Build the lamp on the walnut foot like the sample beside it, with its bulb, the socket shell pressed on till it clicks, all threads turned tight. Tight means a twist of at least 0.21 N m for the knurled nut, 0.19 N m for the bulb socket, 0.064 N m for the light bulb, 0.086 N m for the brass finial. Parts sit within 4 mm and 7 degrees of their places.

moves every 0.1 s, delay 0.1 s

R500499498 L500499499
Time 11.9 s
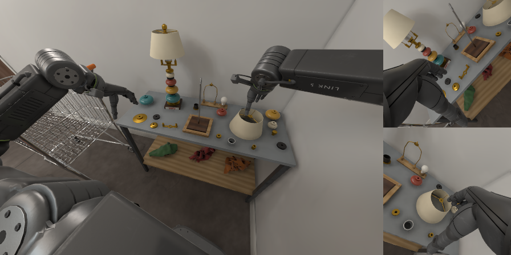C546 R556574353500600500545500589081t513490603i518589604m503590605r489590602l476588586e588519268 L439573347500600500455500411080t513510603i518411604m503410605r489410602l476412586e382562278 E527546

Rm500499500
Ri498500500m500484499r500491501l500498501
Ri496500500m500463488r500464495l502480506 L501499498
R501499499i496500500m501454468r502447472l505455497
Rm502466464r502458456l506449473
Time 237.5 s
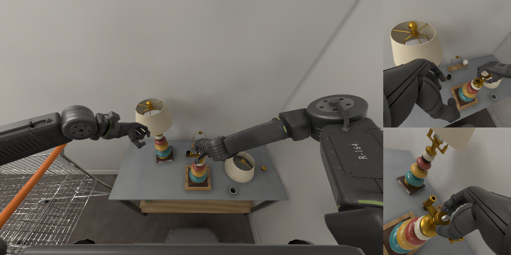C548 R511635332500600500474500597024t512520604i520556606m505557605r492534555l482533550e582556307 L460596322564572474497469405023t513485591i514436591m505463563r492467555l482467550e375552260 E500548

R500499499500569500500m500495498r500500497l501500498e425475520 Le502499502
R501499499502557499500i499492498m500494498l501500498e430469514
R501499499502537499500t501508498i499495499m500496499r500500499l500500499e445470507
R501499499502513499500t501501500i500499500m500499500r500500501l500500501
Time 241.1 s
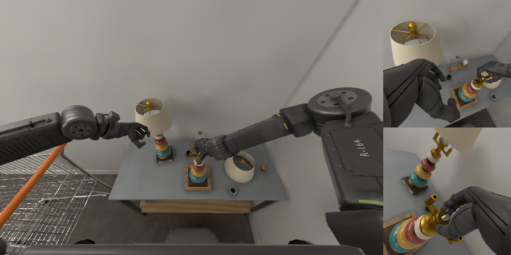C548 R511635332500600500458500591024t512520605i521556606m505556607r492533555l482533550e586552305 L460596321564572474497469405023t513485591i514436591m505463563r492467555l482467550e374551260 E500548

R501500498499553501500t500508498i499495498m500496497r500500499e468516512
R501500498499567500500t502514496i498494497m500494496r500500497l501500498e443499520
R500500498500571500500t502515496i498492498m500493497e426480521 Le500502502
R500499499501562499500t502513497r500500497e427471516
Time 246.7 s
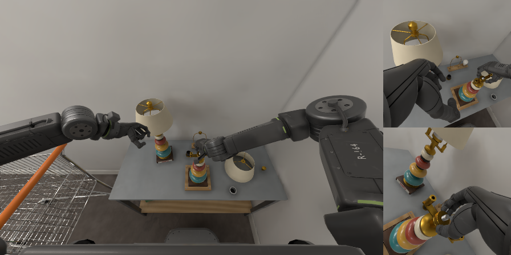C548 R511636332499600499486501599025t512519605i520558606m505557606r492533555l482533550e583556306 L460596322564572474497469405023t513485591i514436591m505463563r492467555l482467550e374551260 E500548

R500500498500571500500t502511497i499495498m500497498r500500498l500500498e426479522 Le501500501
R500498498502561499500t503515496i499493498m500495497e428471516
R500498499502544498500t503510498i499495499m500496499e442470510 Le501501500
R501498499502520498500t501502500i500498500m500499500r500500501l500500501e463473504
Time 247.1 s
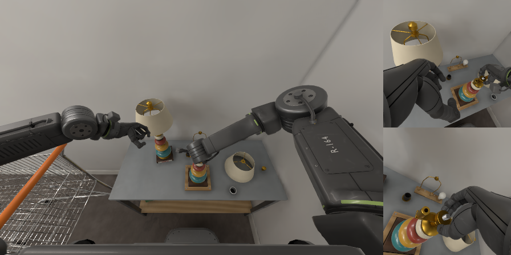C548 R511635331499600499543501590023t511522604i520557605m505557605r492533553l482533548e564549312 L460595321564572474497469405023t513485591i514436591m505463563r492467555l482467550e375551260 E500548

R501498500501496499500t500498500i500501500m500501500
R502499500500469500500t501498500i500501500m500501500
R501499499500447500500t501498500i500502500m500501500e535489494
R501499498500432500500m500501500e559503489
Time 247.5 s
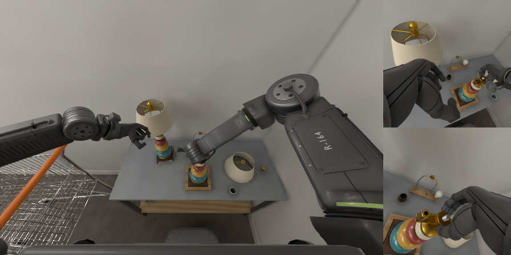C548 R511637332500600500526500597027t511519604i520559605m505558605r492533555l482533549e563544312 L460597321564572474497469405023t513485591i514436591m505463563r492467555l482467550e375552260 E500548

R502499498500428500500i500501500e573518483
R503498498501439500500e568523481
R503498499501455501500t501503500i500497500m500497500r500500501l500499501e550523483
R502498500502481501500t501505500i500495500m500495500e533525488
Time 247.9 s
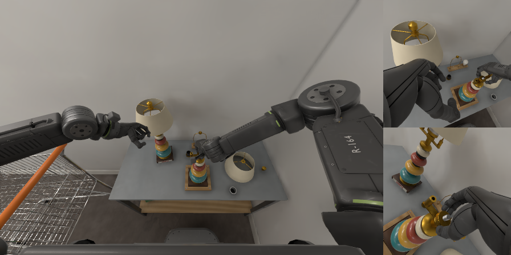C548 R511636331501600499456501590026t512520604i520559605m505558605r492533555l482533550e582548307 L460596321564572474497469405023t513485591i514436591m505463563r492467555l482467550e374552260 E500548

R500499500501504501500t501505500i500495500m500495500
R500500499500532501500t501501500i500499500m500499500
R500500498500553500500t501507499i499497499m500498499r500501499l500500499e469518512
R500500498500567500500t502512497i499495498m500496498r500500498l501500498e447502519
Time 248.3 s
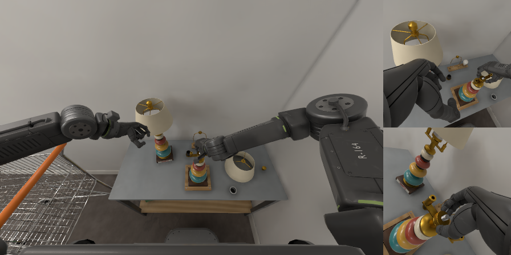C548 R511635332500600499477501597024t511520605i520557606m506557606r492534555l482532550e583555306 L460595322564572475497469405023t513485591i514436591m505463563r492467555l482467550e374552260 E500548

R500500498500571500500t503515496i499494498m499494497r500500497e427481521 Le501499502
R500499499501561499500l501501498e429472516
R500498499502545499500t503510498m500495499l500500499e441470510 Le500500501
R501498500502520499500t501503500i500498500m501498500r500500501e462473504
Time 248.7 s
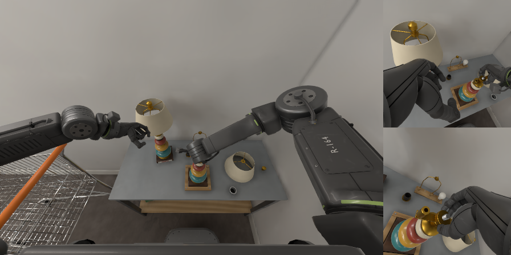C548 R511636331499600499543501590022t510522604i520557605m505556605r492534553l482533548e564549312 L460596322564572474497469405023t513485591i514436591m505463563r492467555l482467550e375552260 E500548

R501498500501496499500t500499500i500501500m501500500l500500501
R502499500500469500500t501498500i500501500m500501500l500500501
R501499499500447500500t501498500i500502500m500502500e534489494
R501499498500433500500e559503489
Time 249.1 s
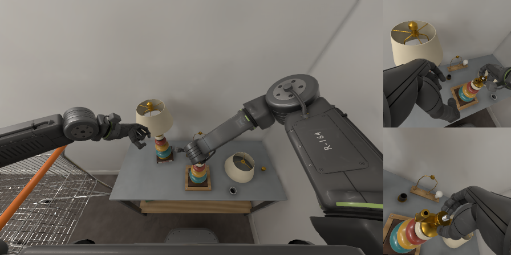C548 R511637332500600500525500597027t510519604i520558605m506558605r492533554l482533548e563544312 L460597322564572474497469405023t513485591i514436591m505463563r492467555l482467550e375553260 E500548

R501499498500429500500e573519483
R503499498501439501500e567523481
R503499499502456501500t502504500i500497500m500497500r500500502l500500502e551522483
R502498499502481501500t502506500i500495500m500494500e533526488 Le500498501
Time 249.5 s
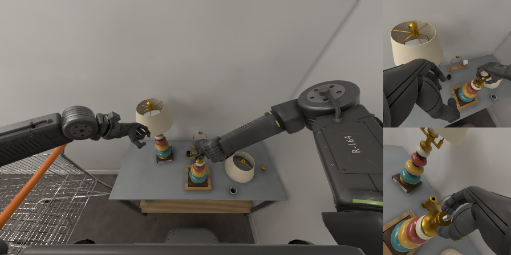C548 R511636331500600499459501591027t511519604i520559605m506559606r492533554l482533549e582548307 L460596322564572474497469405023t513485591i514436591m505463563r492467555l482467550e374552260 E500548

R501499499501504501500t502506500i500495500
R500500499500532500500t501503500i499498500m500498499
R500500499499553500500t501509498i499497499m499496498r500500498l500500498e468518512
R500500498499568500500t502514496i499495498m499494497l501500498e444499520
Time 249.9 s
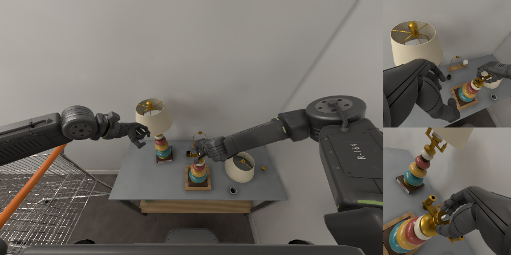C548 R511636332500600499477501597024t511520605i520557606m505557606r492534555l482533550e583556306 L460596322564572474497469405023t513485591i514436591m505463563r492467555l482467550e374552260 E500548

R500500499500571500500t503515496i499494498r500500497l501500498e427479521 Le501500502
R500499499502561499500l501501498e427470517
R500498500502545499500t502510498i499495499m500495499l500500499e441470509
R501498499502520499500t501503500i500498500m500498500r500500501e462473504
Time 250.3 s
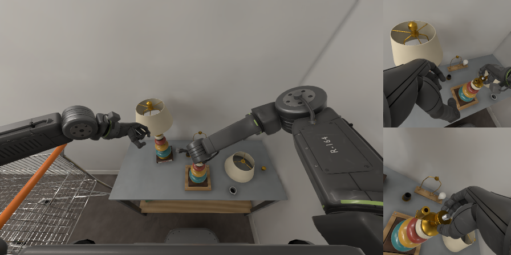C548 R511637331499600499543501590022t510522604i520557605m505557605r492533552l483533547e564550312 L460597322564572474497469405023t513485591i514436591m505463563r492467555l482467550e375552260 E500548

R501499500501496499500t501499500i500501500m500501500l500500501
R502498500500469500500t501499500i500502500l500500501
R502499499500448500500t501498500i500502500m500502500e535490494
R501499498500433500500i500502500m500502500e559503489
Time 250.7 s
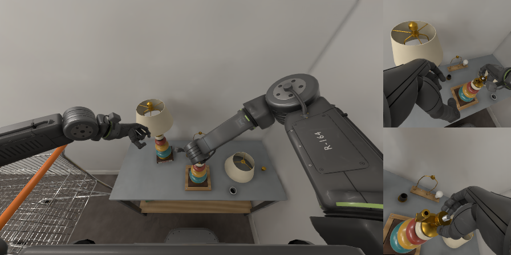C548 R511637332500600499517501599028t510519605i520559605m505558606r492533554l482533548e563544312 L460597322564572474497469405023t513485591i514436591m505463563r492467555l482467550e375552260 E500548

R502499498500429500500t501499500e574517483
R502499498501439501500e565522482
R503498499502455501500t502505500i500497500m501496500r500500502l500500502e550523483
R502499499502481501500t502507500i500495500m501494500e533526487 Le499501501
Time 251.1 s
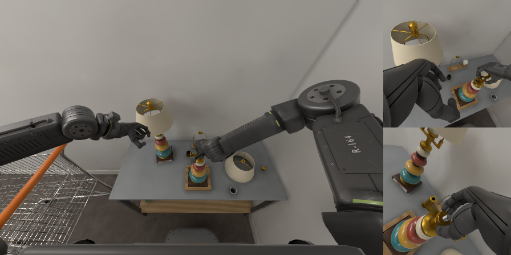C548 R511636331500600499455501590025t512520605i520559605m505558606r492533555l482533549e582548307 L460596322564572474497469405023t513485591i514436591m505463563r492467555l482467550e374552260 E500548

R501499500501504501500i500495500m500494500
R500500499500532500500t500504499i499499500m500498499
R500500499500553500500t501509498i499497499m500496498r500500499l500500499e469518512
R501500498500568500500t502515496i499495498m500494497r500500497l501500498e446503519
